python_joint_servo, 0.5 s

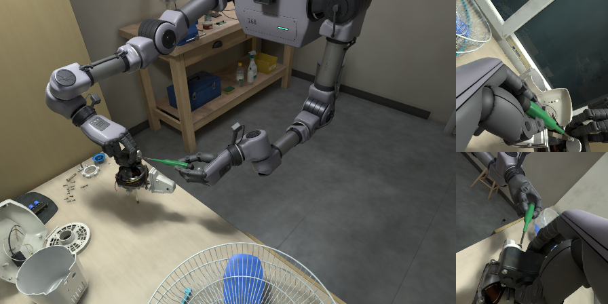R joints 71 -5 21 46 -101 -99, 630 -75 253, -5 19 -98, -32 93 19, 37, tips 12 14 124, 22 64 125, 5 68 125, -12 43 55, -28 40 51. L joints -3 -4 94 -116 25 -151, 547 62 241, 50 -86 -4, -84 -50 21, 3, tips 15 -35 124, 21 -59 126, 5 -48 123, -12 -43 56, -28 -41 50. Torso joints 512. Base. Camera 889 581 797, -54 -53 -65, -67 74 -4
right.servo_j([1.240, -0.095, 0.362, 0.801, -1.758, -1.720])
right.gripper.move(0.037)
right.move_thumb(0.012, 0.014, 0.124)
right.move_index(0.022, 0.064, 0.125)
right.move_middle(0.005, 0.068, 0.125)
right.move_ring(-0.012, 0.043, 0.055)
right.move_little(-0.028, 0.040, 0.051)
left.servo_j([-0.059, -0.062, 1.633, -2.030, 0.437, -2.633])
left.gripper.move(0.003)
left.move_thumb(0.015, -0.035, 0.124)
left.move_index(0.021, -0.059, 0.126)
left.move_middle(0.005, -0.048, 0.123)
left.move_ring(-0.012, -0.043, 0.056)
left.move_little(-0.028, -0.041, 0.050)
torso.move(0.512)
base.move(0.000, 0.000, 0.000)

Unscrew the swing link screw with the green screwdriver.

right.servo_j([1.260, -0.098, 0.328, 0.806, -1.746, -1.727])
right.gripper.move(0.022)
right.move_thumb(0.020, 0.049, 0.115)
right.move_index(0.022, 0.054, 0.122)
right.move_middle(0.004, 0.053, 0.119)
right.move_ring(-0.012, 0.042, 0.056)
right.move_little(-0.027, 0.040, 0.051)
left.servo_j([0.044, 0.043, 1.793, -2.499, 0.927, -1.621])
left.gripper.move(0.000)
left.move_thumb(0.020, -0.060, 0.113)
left.move_index(0.019, -0.033, 0.115)
left.move_ring(-0.012, -0.042, 0.056)
left.move_little(-0.028, -0.040, 0.050)
